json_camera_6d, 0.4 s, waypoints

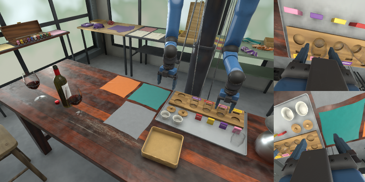R 191 -42 986, 1 81 59, -80 -34 49, 94. L 531 107 939, 1 81 59, -86 -29 42, 68. Base. Camera 724, -1 -81 -59
{"right": {"position": [0.191, -0.042, 0.986], "rotation": [-0.595, 0.479, -0.645, -0.804, -0.342, 0.487], "gripper": 0.094}, "left": {"position": [0.531, 0.107, 0.939], "rotation": [-0.509, 0.511, -0.693, -0.861, -0.289, 0.419], "gripper": 0.068}, "base": [0.000, 0.000, 0.000]}

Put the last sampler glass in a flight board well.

{"right": {"position": [0.191, -0.042, 0.986], "rotation": [-0.595, 0.479, -0.646, -0.804, -0.341, 0.487], "gripper": 0.094}, "left": {"position": [0.529, 0.087, 0.890], "rotation": [-0.497, 0.514, -0.699, -0.868, -0.282, 0.410], "gripper": 0.068}, "base": [0.000, 0.000, 0.000]}
